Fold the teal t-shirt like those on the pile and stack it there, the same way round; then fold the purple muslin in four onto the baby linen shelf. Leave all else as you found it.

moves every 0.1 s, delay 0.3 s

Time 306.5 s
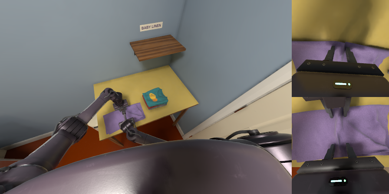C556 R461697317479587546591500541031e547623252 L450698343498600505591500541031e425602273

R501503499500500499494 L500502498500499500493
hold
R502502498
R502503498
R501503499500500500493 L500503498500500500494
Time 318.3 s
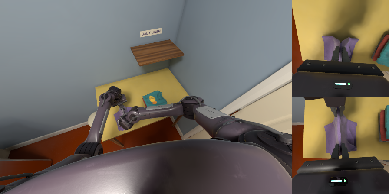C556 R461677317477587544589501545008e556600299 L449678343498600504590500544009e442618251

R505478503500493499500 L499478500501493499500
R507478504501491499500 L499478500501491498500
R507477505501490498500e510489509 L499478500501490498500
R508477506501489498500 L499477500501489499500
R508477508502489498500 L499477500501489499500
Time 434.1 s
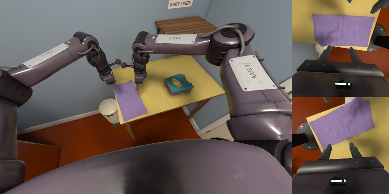C556 R485626353482598498487500599059e559538317 L451625352515599506537500407060e403551284

R500499508500491499500 L506500496e505494503
R499498507501492500500 L505499497
R500499503 L503499497
R500498500500499500500
hold
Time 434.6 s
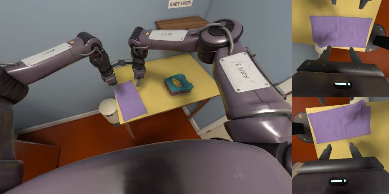C557 R484624360485599494465500594059e550536317 L455624350515599506537500407060e404547285

hold
hold
hold
R501500498
L500499499
R501500498
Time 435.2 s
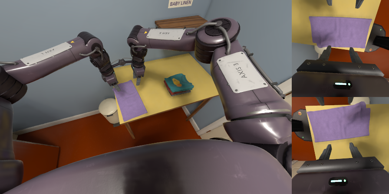C557 R484624361485599494463500593059e549535316 L455624349515599506537500407060e404547284

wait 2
R501499498
R501501498 L501501499
R501506498e495506500 L501506499e504506503
R501513499e495513500 L501513498e504514503
R501519499e495520500 L500519498e504519502
R501524499e495524500 L500524499e504522502
R501522498e495524500 L500522499e504522502
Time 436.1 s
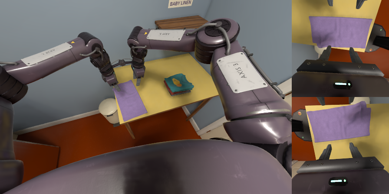C556 R484625361485599494463500593059e549536317 L455625350515599506537500407060e404547285

R501519498e496522500 L500519499e504521502
R501518498e496521500 L500517499e504519502
R501517498e495520500 L501516498e504518502
R501515499e495518500 L501515499e504517502
R501514499e495517500 L500514499e503515502
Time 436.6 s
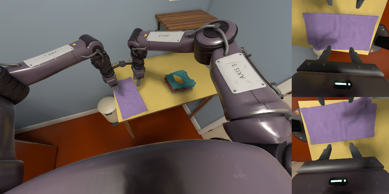C557 R484627361485599494463500593059e549537317 L455627349515599506537500407060e404548285

R501514498e495517500 L501514499e504515502
R501512498e496516499 L501512499e504515502
R501516499e496519499 L501516498e504518502
R501520499e495523500 L500520498e503522502
R501518499e495521500 L500518499e503520502
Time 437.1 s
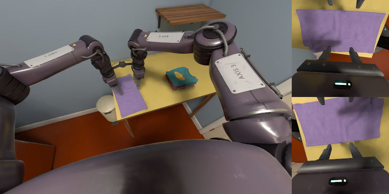C557 R484627361485599494463500593059e549538317 L455627350515599506537500407060e404549285

R501513499e496518499 L500513499e504517502
R501508498e496513499 L501507499e503513502
Re497507500
hold
hold
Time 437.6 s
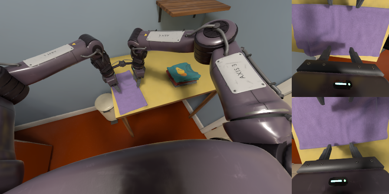C557 R484626361485599494463500593059e549536317 L455626349515599506537500407060e404547285

hold
hold
R499502499 L500503499
R499504498 L500505498e504499501
R499506498e492505500 L500507499e504497502
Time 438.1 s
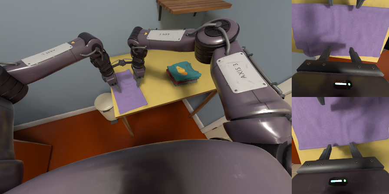C557 R484625361485599494463500593059e549536317 L455625350515599506537500407060e404547285

R499507499 L500507499500499501500e504498503
R498507500 L500508499e504498503
R498511498 L500510499e505500503
R497508499 L501508500e504501503
R498507499 L500508499e503500502
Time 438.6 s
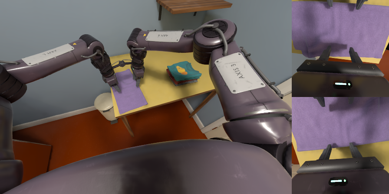C557 R483627361485599494463500593059e548537317 L455627350515599506537500407060e404546285

R499506498 L500507499
R499505498 L500505499
R500502499
R501501499
hold
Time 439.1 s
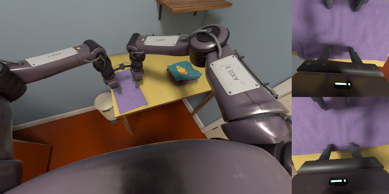C557 R482631361485599494463500593059e546539317 L454632350514599506537500407060e405545286

hold
L501500499
R501502498 L501502499
R501504498 L501504499
R501504499 L501505499
R500503499 L501506499
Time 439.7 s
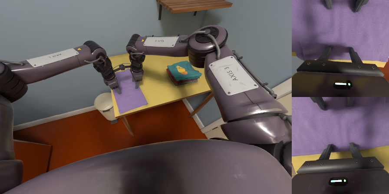C557 R481632361485599494463500593059e546540317 L454633350514599506537500407060e405545286

L501505499
hold
L501504499
hold
hold
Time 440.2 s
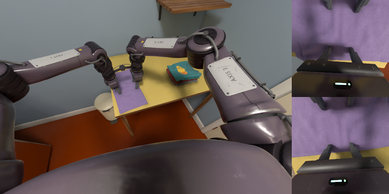C556 R481633361485599494463500593059e545541318 L454633351514599506537500407060e405546287

R501503499500499500492 L501504499500499500490
L501503499500499500490
L500503499500500500490
R501502499
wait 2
R501502499500500500493 L500503498500500500494
hold
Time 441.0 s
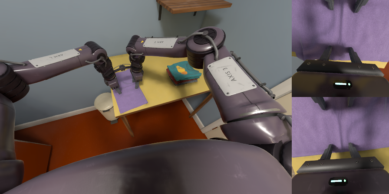C556 R481633361485599494462500592051e545541318 L454633351514599506538500407050e405546287

L500503499
hold
R501503499500500500492 L500503499500500500491
hold
L500504499
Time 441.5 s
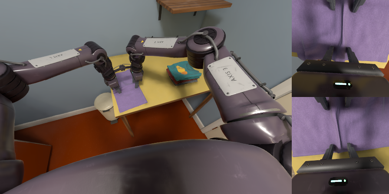C556 R481633361485599494462500592044e545541317 L454633350514599506538500407044e405546286

hold
R501502498500500500492 L500503499500500500493
hold
R500503499 L500504498
hold
R501502499500500500493 L500503499499500500492
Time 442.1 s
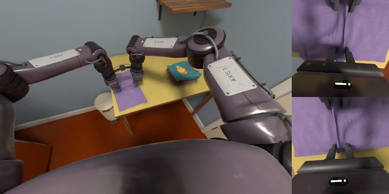C556 R481633361485599494462500592029e545541317 L454633351514599506538500407029e405546286

hold
R501503499
hold
R501502498500500500491 L500504498500500500493
hold
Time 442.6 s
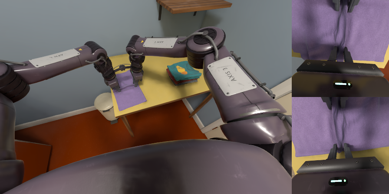C556 R481633361485599494462500592022e545541317 L454633351514599506538500407021e406546287

R500502499 L500503498
hold
R501503499500500500495 L500503498500500500494
hold
R501502498 L501504499
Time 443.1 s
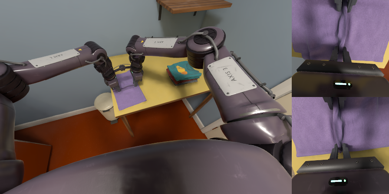C556 R481633361485599494462500592013e545541317 L454633350514599506538500407014e405546286

hold
R501503499500500500495 L500503498499500500495
L500503498500500500495
hold
R501502498
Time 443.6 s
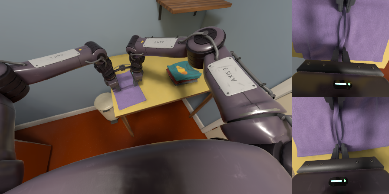C556 R481633361485599494462499592003e545541317 L455633351514599506538500407008e406546286

L500504499
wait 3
L500502499
R501499499e494498500 L500500499e504497502
R501494498e494493499 L500495499e504492502
R500489498e495490499 L501489499e503489502
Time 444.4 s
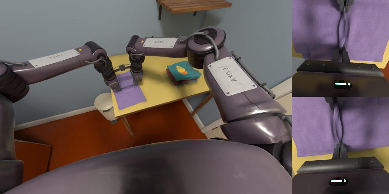C556 R481633361485599495462499592003e545541317 L455633351514599506538500407008e405546286

R501484498e495487499 L501484497e503486502
R501478499500501500500e495483499 L500479498e503481502
R501476498e495481499 L500476499e504479502
R501475498e496479499 L501474499e504478502
R501477499e496481499 L501476499e503481502
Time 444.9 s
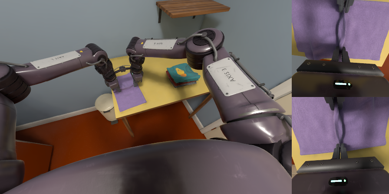C557 R481635361486599494462500592003e545540317 L455635350514599506538500407008e405546286

R501480498e496484500 L501480498e503484502
R501479498e496483500 L500479499e504482502
R501478499e495481500 L500478499e504479503
R501477499e495480499 L501477499e504478503
R501479498e495481499 L501479499e504480503
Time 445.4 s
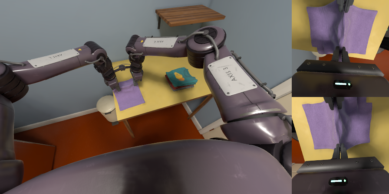C557 R481633361486599494463500593003e545539317 L455633350514599506538500407008e405545286

R501479498e495482500 L501479498e504481502
R501478499e495481500 L501478498e504480502
R501477499e495480499 L500477499e504479502
R501480498e495484499 L500481499e504483502
R501484498e495487500 L501484498e504486503
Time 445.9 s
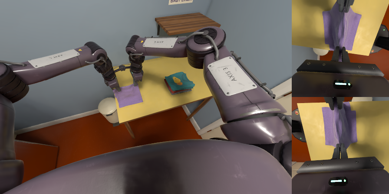C557 R481633361486599494463500593003e545540317 L455633350514599506538500407008e405545285

R501482499e495484500 L501481499e504483503
R501478499e495480500 L500478499e504479503
R501477498e496480500 L501477498e504479502
R501477498e496481500 L501477498e504479502
R501476498e495480499 L501476498e504479503
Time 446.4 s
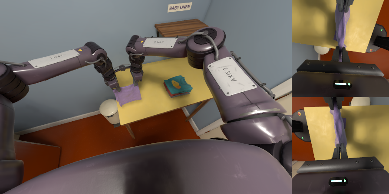C557 R481633361486599494463500593003e545539317 L455634350514599506538500407008e405545285

R501477498e495480499 L501477499e504479503
R501479498e495481499 L500478499e504480503
R501480498e495483500 L500480499e504481503
R501477499e495481500 L501478499e504480503
R502478499e495480499 L501478498e504480503
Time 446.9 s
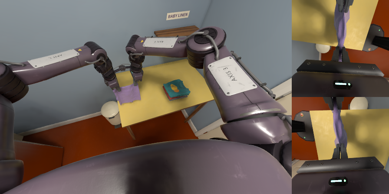C557 R481633361486599494463500593003e545539317 L455633350514599506538500407008e405545285

R502478498e495481499 L501478498e504480503
R501478498e495482500 L500478498e504480503
R501479498e495481500 L501478499e505480503
R501481498e494482500 L501481499e505481503
R501484498e494485500 L501484498e505483503
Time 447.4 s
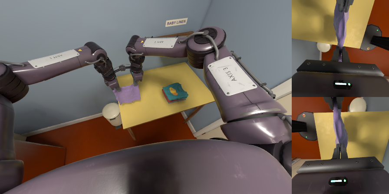C557 R481633361486599494463500593003e545540317 L455634350514599506538500407008e405545285

R501488498e494490499 L500488498e504488503
R501493498e495495499 L500492499e504494503
hold
R501497499
hold
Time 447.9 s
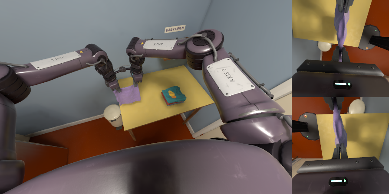C556 R481636360486599494463500593003e545542317 L455636350514599506538500407008e405547285

hold
hold
hold
hold
hold
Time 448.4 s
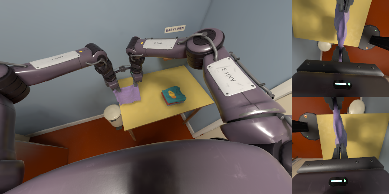C557 R481635361486599494463500593003e545541316 L455635350514599506538500407008e405547285

hold
hold
L501499498
hold
hold
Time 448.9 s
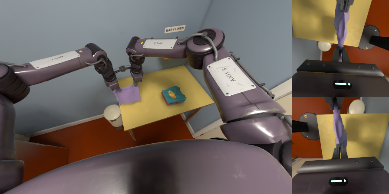C557 R481635361486599494463500593003e545541317 L455635350514599506538500407008e405547285

hold
hold
hold
R502498500501499500500 L503497501
R503496501 L505495503501499501500
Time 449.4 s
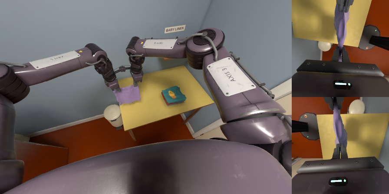C557 R481635361486599494463500593003e545541317 L455635350514599506538500407008e405547285

R503495502502500501500 L506494505
R504495503 L507495505502500501500
R504494504502500501500 L507494506502501501500
R505493505502500501500 L507493506502501501500
R505492505502501501500 L506493507503501501500
R506492506503501501500 L506493507
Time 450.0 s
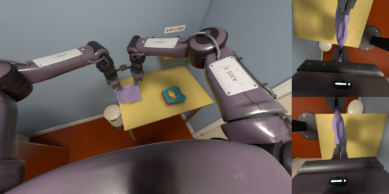C557 R482633362485599496462498592003e547540317 L457633352513599508538502408008e408546287

R507492507503501501500 L506492507503500501500
R508492507503501501500 L507491508503500501500
R508491508503501501500 L508491509503501501500
R508491508503501502500 L508491509503501501500
R508491508503500502500 L507490510504501501500
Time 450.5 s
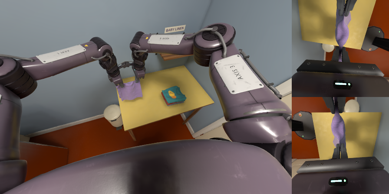C557 R485629367483599501463492593003e551538317 L460629357511599513537508407008e412544289

R508490509504500501500 L508490510504501501500
R508490509504501501500 L508490509504501502500
R508490509503501501500 L507490510504501502500
R508490510503501501500 L507490510503500501500
R508490510504501501500 L508490510503501501500
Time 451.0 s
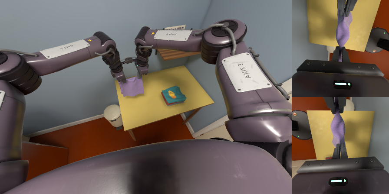C557 R488625372481598507464486592003e555536317 L464625363510598518535513407008e415542290

R509490509504501502500 L508490510504501501500
R508490508503501502500 L508490510504501501500
R508490509503501501500 L507490509503501501500
R507490509504501501500 L507491509503501501500
R507491508504501501500 L506491509504500501500
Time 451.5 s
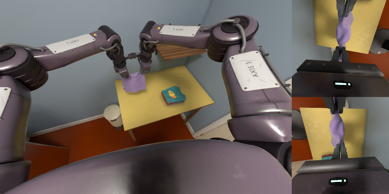C557 R493620379478596514467479592003e561534316 L469619370508597525533521408008e422540292

R507491507503501501500 L506491508504500501500
R506491507503500501500 L506492507503501501500
R505492506503500501500 L505493507503501501500
R505493506503501501500 L505493506
R505494505 L504493505502500501500
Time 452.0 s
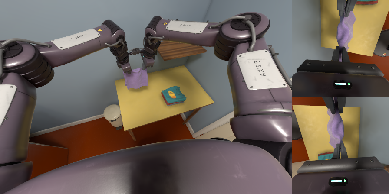C557 R496615384477595520469473591003e563532315 L472615375506595530532527409008e426538293

R502496502501500500500 L502496502
R500498499
hold
hold
hold
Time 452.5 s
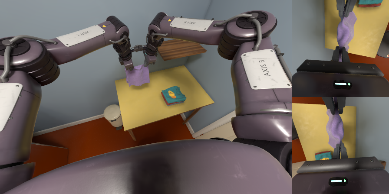C557 R499612387475594524470469590003e565532315 L474612379504594533530531410008e430537294

hold
R499499498 L498499497
hold
hold
hold
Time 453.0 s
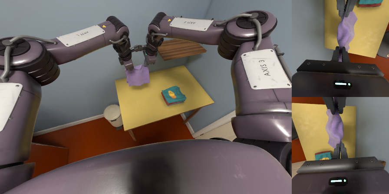C557 R499612387476594524469469590003e565532315 L474612379505594534530531410008e430537294

hold
hold
hold
hold
hold
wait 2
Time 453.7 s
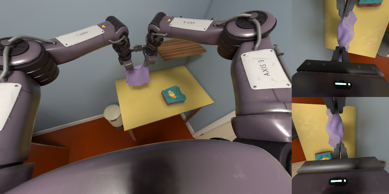C557 R498612387476594524469469590003e565532315 L474612379505594534530531410008e430537294

B500499500
B501495500
B502487499
B504478499
B505470498
R506500500 B507462497
B508456496
B509451496
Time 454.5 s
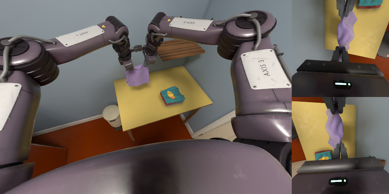C556 R499612388476594524469469590003e567532316 L475612380505594534531531410008e432537295

B509447496
B509445497
B509444496
B510443496
B510444496
